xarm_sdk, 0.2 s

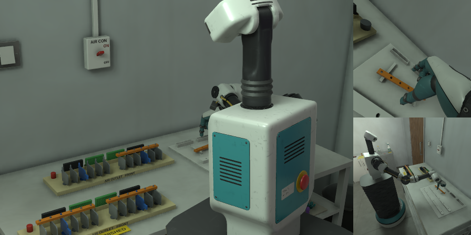R 580 -593 55, 0 1 -100, 100 -10 0, 52, tips 15 2 127, 14 94 127, 6 43 74, -10 40 66, -21 39 60. Base. Camera -525 885 822, 61 -71 -35, -75 -66 2
arm.set_servo_cartesian([579.6, -592.5, 54.7, 179.8, -0.4, 84.5])
arm.set_gripper_position(457)
arm.move_thumb(14.9, 1.9, 126.6)
arm.move_index(14.4, 93.6, 126.9)
arm.move_middle(5.7, 43.4, 74.3)
arm.move_ring(-9.7, 40.4, 65.9)
arm.move_little(-21.5, 38.8, 59.6)
base.move(0.0, 0.0, 0.0)

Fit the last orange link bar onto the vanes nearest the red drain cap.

arm.set_servo_cartesian([579.6, -592.6, 54.7, 179.8, -0.4, 84.5])
arm.set_gripper_position(634)
arm.move_thumb(15.5, -12.3, 122.3)
arm.move_index(14.7, 104.8, 123.4)
arm.move_middle(5.7, 43.2, 73.6)
arm.move_little(-21.3, 39.6, 59.3)
base.move(-0.1, -0.2, 0.0)
